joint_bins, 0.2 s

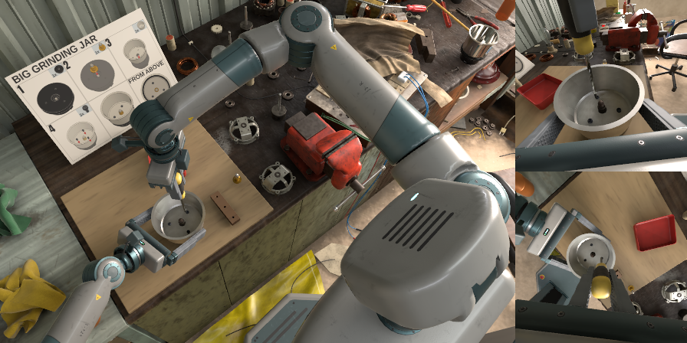R joints 99 11 -99 97 -82 81 -134, 555 49 208, -1 1 -100, 64 -77 -2, 29. L joints 54 52 -83 109 -73 26 -53, 542 74 69, 16 -85 -50, -98 -18 0, 122. Torso joints 698. Base. Camera 109 201 1080, 35 -33 -88, -68 -73 0

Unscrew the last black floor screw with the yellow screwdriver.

133 128 126 129 131 126 206 0 128 128 128 128 128 128 128 222 128 128 128 128
